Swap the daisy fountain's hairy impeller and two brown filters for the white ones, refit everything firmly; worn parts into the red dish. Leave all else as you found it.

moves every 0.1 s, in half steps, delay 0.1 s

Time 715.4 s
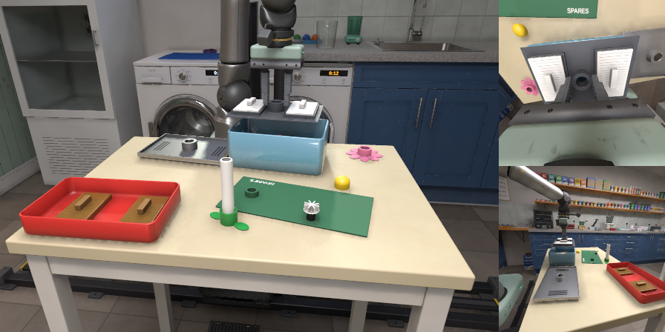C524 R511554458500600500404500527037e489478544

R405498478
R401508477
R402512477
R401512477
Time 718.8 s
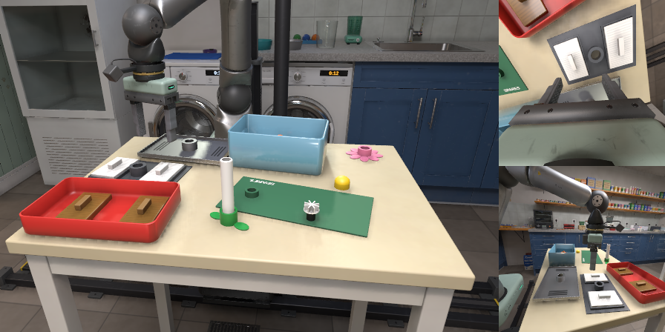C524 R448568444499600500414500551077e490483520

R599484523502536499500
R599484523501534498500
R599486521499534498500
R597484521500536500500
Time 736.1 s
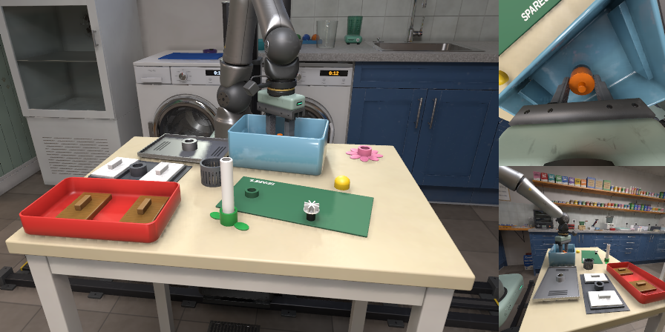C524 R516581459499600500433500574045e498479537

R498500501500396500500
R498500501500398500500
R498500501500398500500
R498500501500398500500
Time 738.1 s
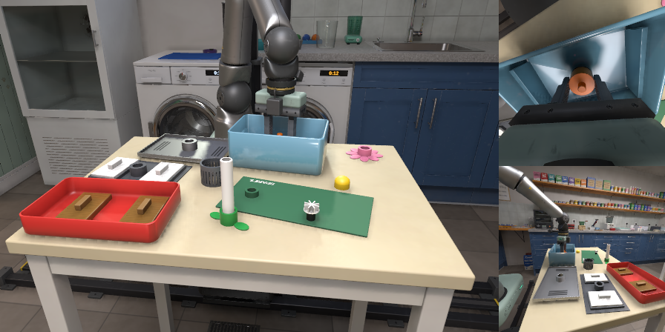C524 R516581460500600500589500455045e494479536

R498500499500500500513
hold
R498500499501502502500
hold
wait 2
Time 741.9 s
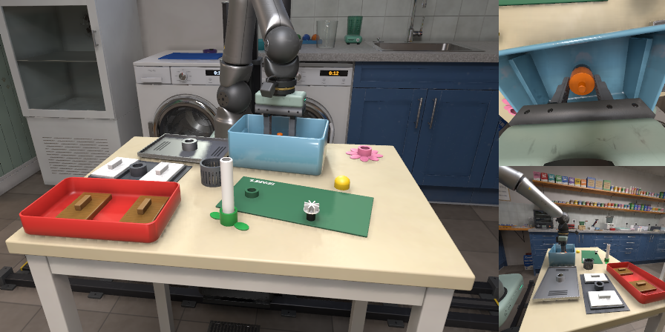C524 R516581459500600500403500523046e497479537

R498500501500402500500
R498500501500402500500
R498500501500402500500
R498500501500402500500
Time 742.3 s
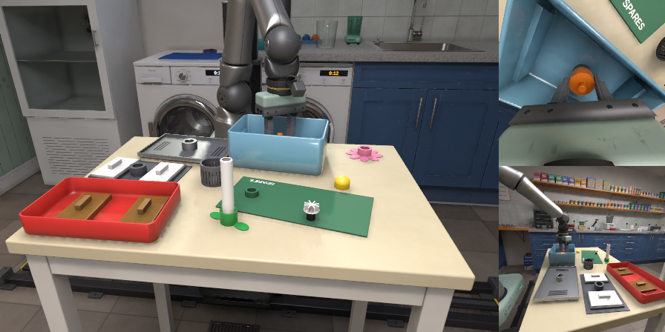C524 R516580459500600500413500450046e496479537

R498500501500402500500
R498500501500402500500
R496500501500400500500
R496500499500400500500
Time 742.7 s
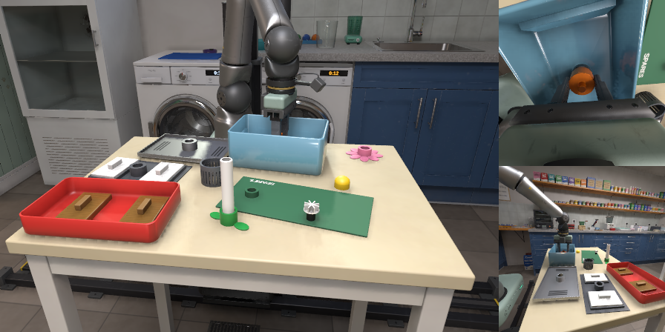C524 R516580459500600500471500404046e495479537

R496500499500402500500
R498500499500402500500
R498498499500402500500
R498498499500402500500
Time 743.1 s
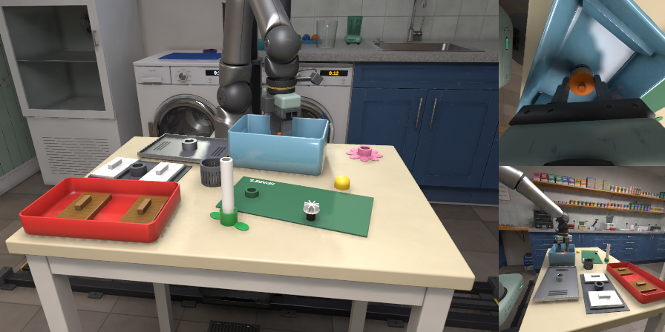C524 R516580459500600500545500411046e494479536

R498496499500410500500
R498496499500444500500
R498498499500480500500
hold
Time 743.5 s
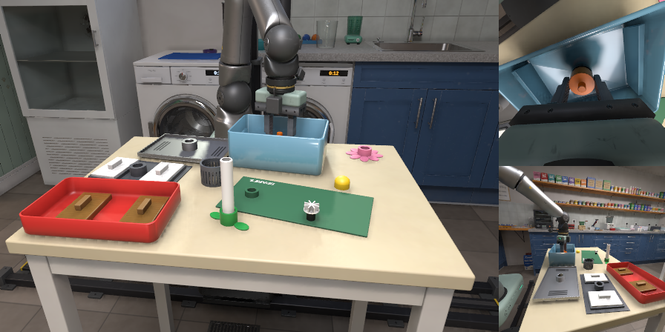C524 R516580460500600500588500453046e493479536

hold
R498476499
R501448498
R519426495
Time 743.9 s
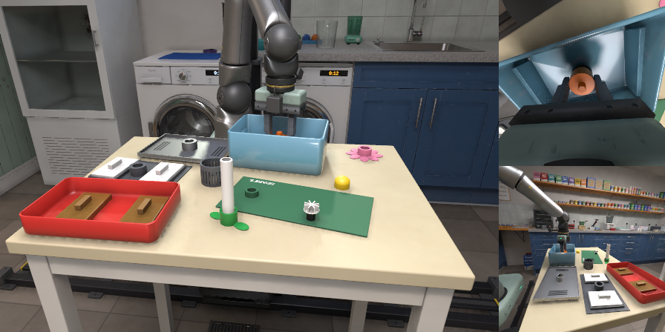C524 R515578459500600500589500455046e493479537

R541420489
R564432483
R583454477e537508475
R597474476
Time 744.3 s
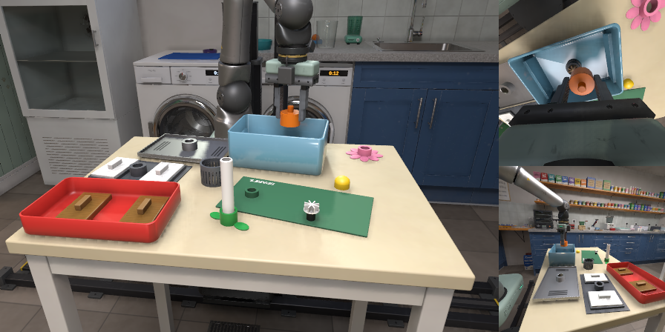C524 R524562457500600500589500454046e493478539

R601490474
R596508472
R593528475
R575556479
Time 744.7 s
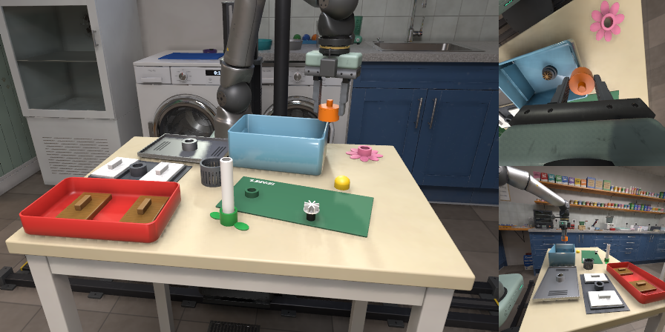C524 R545559451500600500589500454046e504482530

R554580485
R531594492
R515596496
R503574497
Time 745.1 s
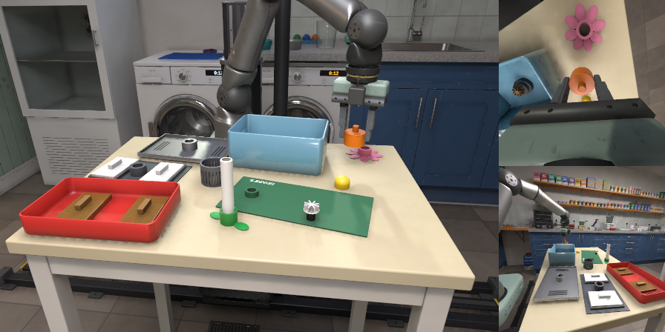C524 R558575448500600500589500454046e514488521

R500548500e516510491
R499522502
R500508500
hold
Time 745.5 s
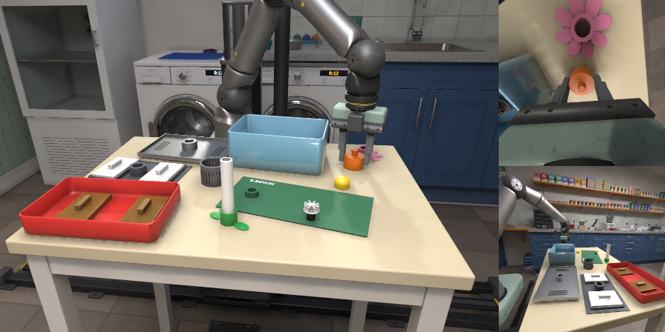C524 R559587448500600500589500454046e517490518

hold
R500502500500500500517
hold
hold
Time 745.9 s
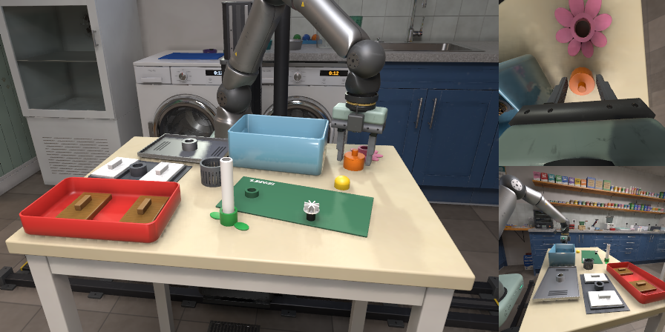C524 R559587448500600500589500454063e517490518

hold
R500486500
R500464500
R498436501
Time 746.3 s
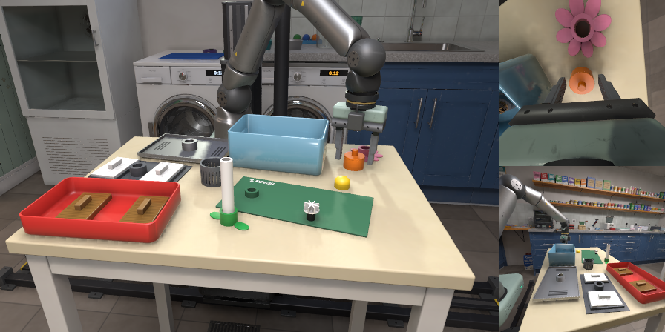C524 R559585448500600500589500454063e517490519

R492414502
R479408506500500500484
R456416512
R432440518
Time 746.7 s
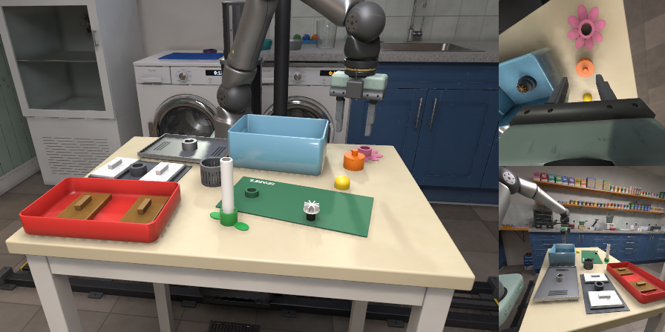C524 R555567449500600500589500454047e512486523

R413470524
R405494526
R402508527
R403518524
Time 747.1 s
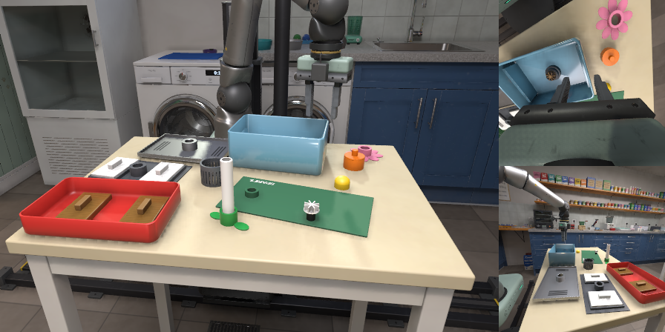C524 R536561454500600500589500454047e500481532

R405528526
R423536521
R450542514
R475536507
